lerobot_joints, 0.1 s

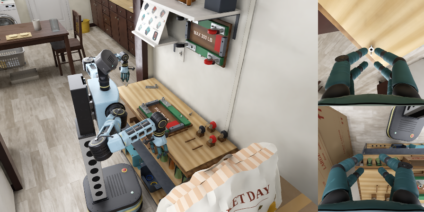R joints 82 126 -63 133 -73 101 90, 231 -449 162, 1 0 -100, -16 99 0, 33, tips 19 -25 131, 19 25 131, -19 25 131, -19 -25 131. L joints 77 107 -78 100 -86 89 -129, 316 571 76, 0 0 -100, -53 -85 0, 14, tips 19 15 131, 19 -15 131, -19 -15 131, -19 15 131. Torso joints 595. Base. Camera -127 -1345 1129, 31 77 -57, 93 -37 1
{"right_j1.pos": 81.6, "right_j2.pos": 126.3, "right_j3.pos": -63.3, "right_j4.pos": 132.9, "right_j5.pos": -72.6, "right_j6.pos": 100.5, "right_j7.pos": 90.5, "right_grip.pos": 30, "right_thumb_x.pos": 18.9, "right_thumb_y.pos": -24.7, "right_thumb_z.pos": 131.0, "right_index_x.pos": 18.6, "right_index_y.pos": 25.0, "right_index_z.pos": 131.2, "right_middle_x.pos": -18.6, "right_middle_y.pos": 25.3, "right_middle_z.pos": 131.1, "right_ring_x.pos": -18.6, "right_ring_y.pos": -25.3, "right_ring_z.pos": 130.7, "left_j1.pos": 77.2, "left_j2.pos": 107.3, "left_j3.pos": -78.2, "left_j4.pos": 100.1, "left_j5.pos": -86.5, "left_j6.pos": 89.0, "left_j7.pos": -128.6, "left_grip.pos": 12, "left_thumb_x.pos": 18.6, "left_thumb_y.pos": 15.1, "left_thumb_z.pos": 131.0, "left_index_x.pos": 18.6, "left_index_y.pos": -14.7, "left_index_z.pos": 131.1, "left_middle_x.pos": -18.6, "left_middle_y.pos": -14.7, "left_middle_z.pos": 130.7, "left_ring_x.pos": -18.6, "left_ring_y.pos": 15.0, "left_ring_z.pos": 130.9, "t1.pos": 594.9, "forward.pos": 0.0, "left.pos": 0.0, "turn_left.pos": 0.0}

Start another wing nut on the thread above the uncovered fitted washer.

{"right_j1.pos": 81.6, "right_j2.pos": 126.3, "right_j3.pos": -63.2, "right_j4.pos": 132.9, "right_j5.pos": -72.6, "right_j6.pos": 100.5, "right_j7.pos": 90.5, "right_grip.pos": 30, "right_thumb_x.pos": 18.9, "right_thumb_y.pos": -25.2, "right_thumb_z.pos": 130.9, "right_index_x.pos": 18.6, "right_index_y.pos": 25.5, "right_index_z.pos": 131.1, "right_middle_x.pos": -18.6, "right_middle_y.pos": 25.4, "right_middle_z.pos": 131.0, "right_ring_x.pos": -18.6, "right_ring_y.pos": -25.4, "right_ring_z.pos": 130.7, "left_j1.pos": 76.6, "left_j2.pos": 107.4, "left_j3.pos": -79.7, "left_j4.pos": 100.3, "left_j5.pos": -86.6, "left_j6.pos": 86.9, "left_j7.pos": -129.1, "left_grip.pos": 13, "left_thumb_x.pos": 18.6, "left_thumb_y.pos": 15.5, "left_thumb_z.pos": 131.0, "left_index_x.pos": 18.6, "left_index_y.pos": -15.0, "left_index_z.pos": 131.2, "left_middle_x.pos": -18.6, "left_middle_y.pos": -14.8, "left_middle_z.pos": 130.6, "left_ring_x.pos": -18.6, "left_ring_y.pos": 15.1, "left_ring_z.pos": 130.8, "t1.pos": 594.8, "forward.pos": -0.1, "left.pos": 0.0, "turn_left.pos": 0.0}
